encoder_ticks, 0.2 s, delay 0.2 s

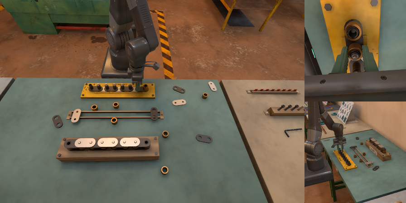R joints -37 20 126 0 34 -54, 307 104 42, 0 0 -100, 100 1 0, 25. Torso joints 441. Base. Camera 837 140 626, -60 5 -80, 2 100 5
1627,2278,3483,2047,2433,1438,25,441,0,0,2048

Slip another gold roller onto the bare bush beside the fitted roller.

1626,2278,3484,2046,2431,1439,39,441,0,0,2048
